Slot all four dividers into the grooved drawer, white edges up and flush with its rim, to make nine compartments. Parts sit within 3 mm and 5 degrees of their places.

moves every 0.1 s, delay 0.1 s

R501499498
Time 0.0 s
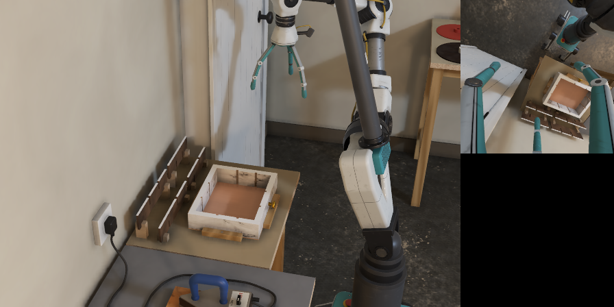C532 R541739744500600500465500406175t500404700i583548700m417548700e617691785

R501499499
hold
R502498501
R503497502501501501500
R505496504501501502500
R506495505501502503500e512503502
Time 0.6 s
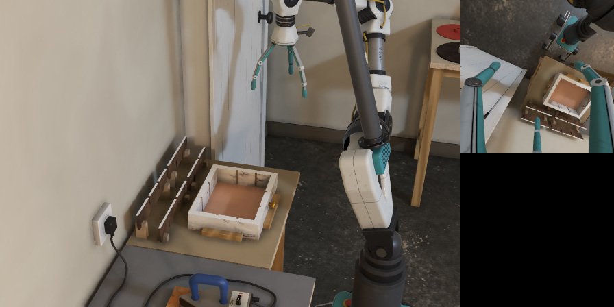C532 R542739745500600500465500406175t500404700i583548700m417548700e617692785

R508494507500502503500e515504502
R509494509501502503500e517504502
R510494510501502503500e518506503
R511493512501503504500e520507504
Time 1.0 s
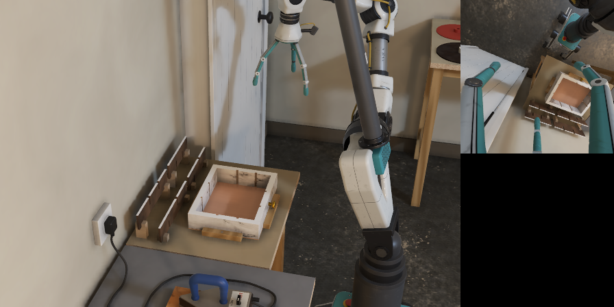C532 R543737747497600501463499407175t500404700i583548700m417548700e622692785

R513492513501503504500e523508504
R515492514501504505500e525509504
R516493515501504505500e527511504
R517493516500504506500e528513505
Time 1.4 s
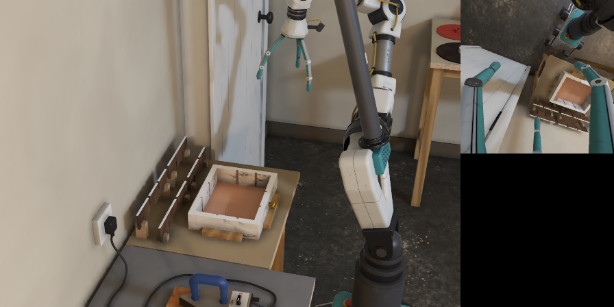C532 R547735752492600502460498408175t500404700i583548700m417548700e629694786

R518493517500503506500e529515505
R520493517500503506500e530517505
R521494517500503507500e531519505
R521495518500503507500e531521506
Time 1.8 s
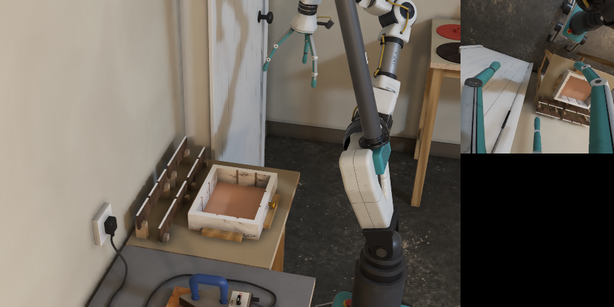C532 R552733758485599502457495410175t500404700i583548700m417548700e639698787

R522496518500503507500e531523507
R523497518500503507500e530526507
R522499517499502508500e529529507
R522500516499502508500e528531508
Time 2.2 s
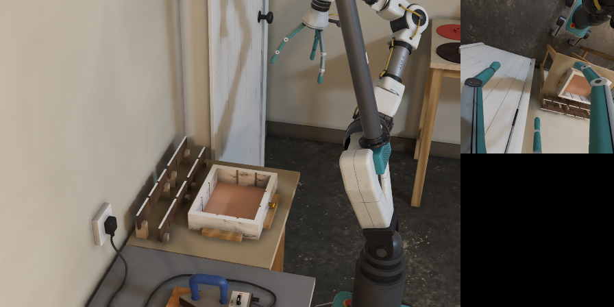C532 R559732765477597502454491412175t500404700i583548700m417548700e649705788

R521501516499501508500e527533509
R521502515499501508500e524535510
R519504514499500508500e522537510
R518506513498499508500e519539511
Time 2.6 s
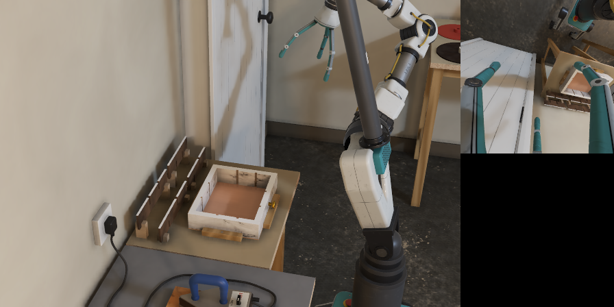C532 R565733771468595501454485413175t500404700i583548700m417548700e659715790

R516507511498498508500e515541512
R514507509499497508500e511542514
R511508508499496508500e507542515
R508509506500494508500e503541515
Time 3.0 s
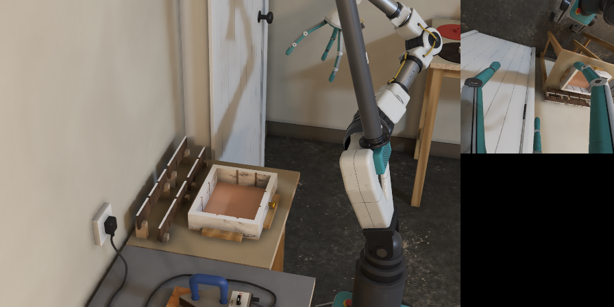C532 R570735775458591498457478412175t500404700i583548700m417548700e665727794

R505509504500493508500e500542516
R502508502501492508500e494540517
R499507500501491508500e489539518
R496506498502490508500e485536518
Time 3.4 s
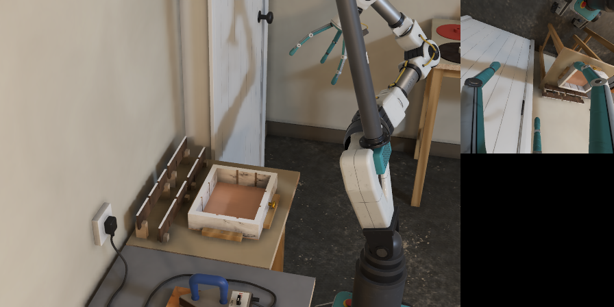C532 R571738777450586494466474410175t500404700i583548700m417548700e665740798

R494505496503490508500e481533518
R491503493504489507500e479529518
R489502490506488507500e475524517
R488499488507488507500e474520516
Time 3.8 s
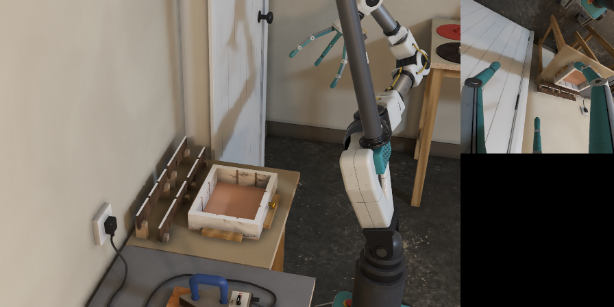C532 R569740776443582490479474406175t500404700i583548700m417548700e660751804

R487498487508488507500e474515514
R487495485509488506500e476509512
R486493483510488506500e477503510
R486492481511488506500e479498508
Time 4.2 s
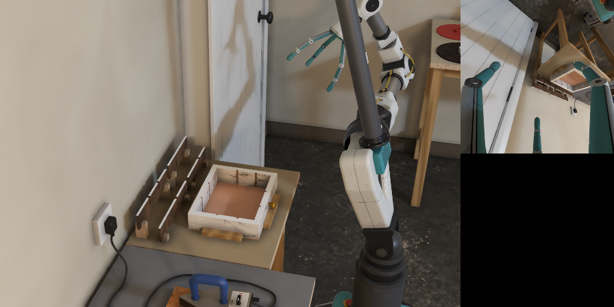C532 R565740773438578488495481402175t500404700i583548700m417548700e649757810

R486491480513488506500e478495507
R487490479514489505500e479492506
R489488478514489505500
R489488477515490505500
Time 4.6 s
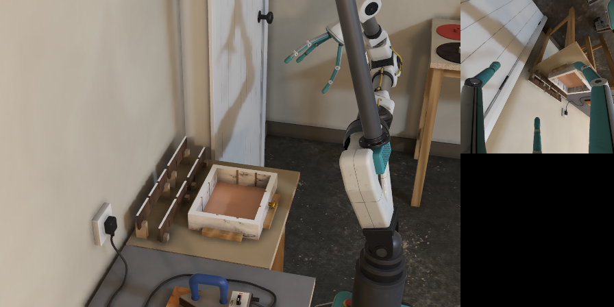C532 R560738767435575490509495401175t500404700i583548700m417548700e638755814

R489487477517489504500
R487488475520487503500
R484490470525480500500e470470498
R480496466531471496500e505458490
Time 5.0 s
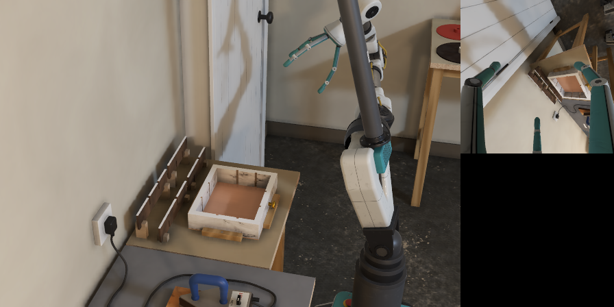C532 R555734761432573496522515403175t500404700i583548700m417548700e622749816

R477502465534463491500e509457489
R476508466534458488500e498461489
R474513468532455486500e483467490
R476516472526458486500e476476492
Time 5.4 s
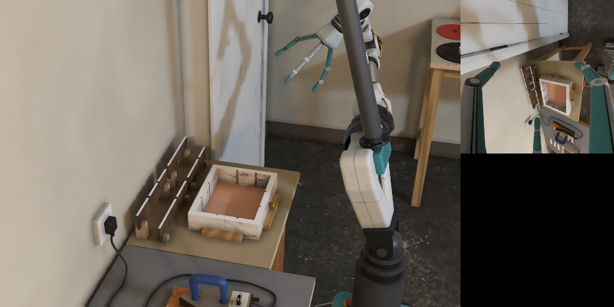C532 R549734750438579499554542427175t500404700i583548700m417548700e618734813

R479517475522460486500e474481493
R482518477519461487500e474485493
R483519477517462487500e474487493
R484519478515463488500e474489493
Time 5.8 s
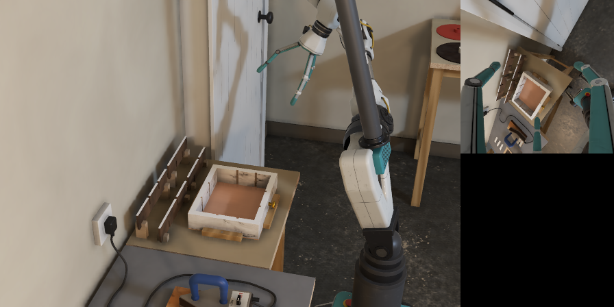C532 R542741742454589497586544474175t500404700i583548700m417548700e609725810

R486519480514465488500e474489492
R488518481512466489500e477490492
R489518482510468490500e478492492
R490517483509469490500e479493493
